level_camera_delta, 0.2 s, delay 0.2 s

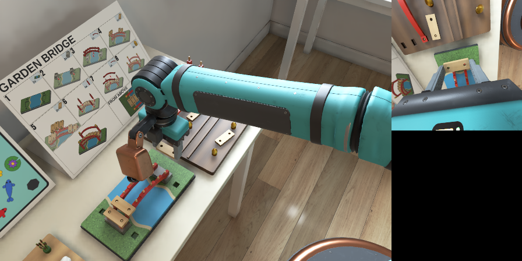R -76 684 483, 0 100 0, 83 0 -56, 58. Camera 786, -1 79 62, 100 1 0

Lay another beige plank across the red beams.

R477517470499500500488
